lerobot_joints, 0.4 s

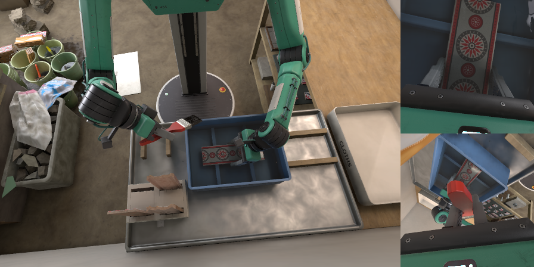R joints 33 14 -19 108 59 -107 91, 566 -81 1007, 6 58 -81, -70 -56 -45, 19. L joints 25 24 -31 89 60 -83 119, 576 134 789, 0 -52 -85, -100 -2 1, 75. Torso joints 697. Base. Camera 815 12 1570, -40 0 -92, 7 100 -3
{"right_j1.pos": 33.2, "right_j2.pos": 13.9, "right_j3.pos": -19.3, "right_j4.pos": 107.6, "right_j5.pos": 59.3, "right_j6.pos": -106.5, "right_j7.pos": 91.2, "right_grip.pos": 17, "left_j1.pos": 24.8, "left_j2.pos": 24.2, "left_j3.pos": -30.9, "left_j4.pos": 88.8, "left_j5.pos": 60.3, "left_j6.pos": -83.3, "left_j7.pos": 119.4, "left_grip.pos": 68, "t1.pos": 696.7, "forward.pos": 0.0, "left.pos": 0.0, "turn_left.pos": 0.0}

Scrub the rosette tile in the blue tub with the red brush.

{"right_j1.pos": 33.3, "right_j2.pos": 15.2, "right_j3.pos": -19.9, "right_j4.pos": 107.3, "right_j5.pos": 61.4, "right_j6.pos": -104.9, "right_j7.pos": 92.4, "right_grip.pos": 0, "left_j1.pos": 25.0, "left_j2.pos": 24.4, "left_j3.pos": -30.7, "left_j4.pos": 89.6, "left_j5.pos": 60.5, "left_j6.pos": -83.9, "left_j7.pos": 119.9, "left_grip.pos": 59, "t1.pos": 696.3, "forward.pos": 0.0, "left.pos": -0.1, "turn_left.pos": 0.0}
